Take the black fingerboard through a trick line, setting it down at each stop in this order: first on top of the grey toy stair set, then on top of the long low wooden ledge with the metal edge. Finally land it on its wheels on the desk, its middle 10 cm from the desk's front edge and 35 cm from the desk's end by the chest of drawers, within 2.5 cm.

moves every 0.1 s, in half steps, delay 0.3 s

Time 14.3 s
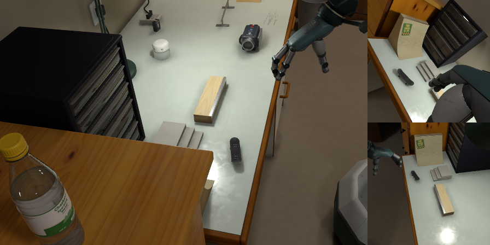C541 R556647456500600499400500491096t515488623i521606624m504606625e665559471

hold
Rt507504501i500503499m500501500
Rt537527501i501509496m500509499
Rt558557487i503525486m500522495
Rt551582467i505530479m500539482
Rt511588453i505530475m500536479
Rt486563463i503516485
Rt480533480i501505494
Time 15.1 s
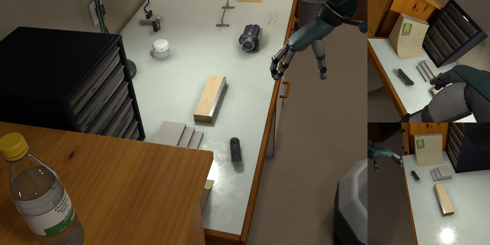C541 R556647456500600499400500491083t564524619i523621617m504622623e665559471

Rt488511494i501502498m501499500
Rt494498506i501493506m500475517
Rt490490513i502484512m501418516
Rt483483516i502473518m501394476
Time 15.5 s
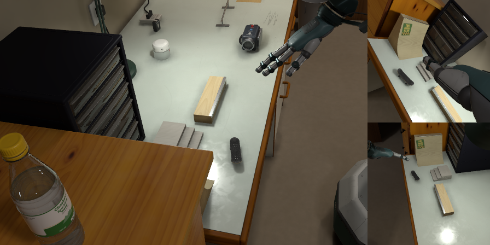C541 R556647456500600499400500491031t562600577i526639602m504652604e665559471

Rt477481512i502480513m501421446
Rt482490504i501488507m501467449
Rt491495501i500494503
Rt498497500m500500493
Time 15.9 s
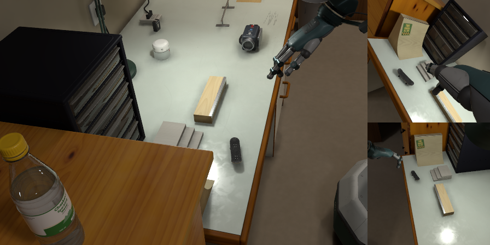C541 R556647456500600499400500491000t547588592i529619617m505553606e665559471

Rt500496501m500501494
R491504500501500502500i500499500
R478508501500500504500t499498501
R460516502499502507500
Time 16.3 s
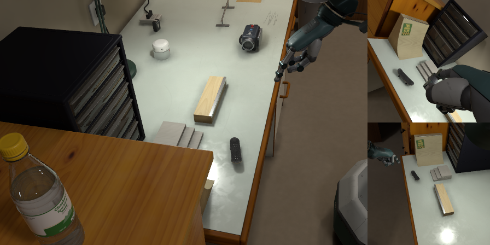C541 R556647456500600499400500491000t534580594i529610622m506540568e665559471

R440522502499502512500
R421528504499502513500
R410534504498502516500
R403538503499502518500
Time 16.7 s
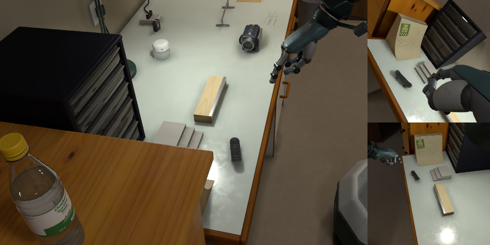C541 R550649457496600499400496492000t533578595i529610622m506540564e658561470

R401536504500502520500
R401536504500502520500
R401538504500502520500
R399538505500502520500
